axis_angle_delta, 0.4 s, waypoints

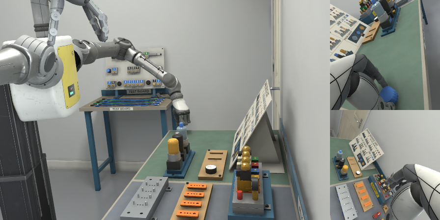R 264 -421 522, 0 0 -100, 94 34 0, 104, tips 9 -10 133, 25 112 135, 7 113 135, -11 113 131. L 535 385 26, 0 0 -100, -34 94 0, 19, tips 15 -26 134, 17 -75 136, 6 -47 80, -11 -44 71. Base. Camera 464 -1282 535, 0 97 -24, 100 -2 -8

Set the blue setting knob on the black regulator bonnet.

right position: 0.0 0.0 0.0; thumb: 0.0 0.0 0.0; index: 0.0 0.0 0.0; ring: 0.0 0.0 0.0
left position: 0.0 0.0 0.0; gripper: 0.2; thumb: 0.1 -1.3 -0.3; index: 0.1 1.4 -0.4; middle: 0.0 0.0 -0.3; ring: 0.0 0.0 -0.2
base: 0.0 0.0 0.0
